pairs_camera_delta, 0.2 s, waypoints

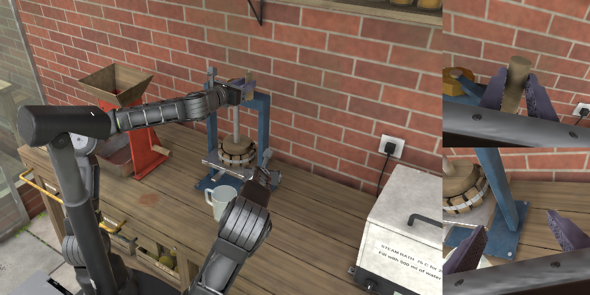R 154 92 1439, 20 -1 98, 98 9 -20, 87. L 88 -214 1359, 62 -36 70, 79 34 -52, 28. Camera 2038, -4 -81 -58

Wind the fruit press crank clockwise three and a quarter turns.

R: position x=+1 y=+0 z=-1 | L: position x=-53 y=+3 z=+1 rotation rx=-3.3 ry=-6.4 rz=-2.0 grip=-28
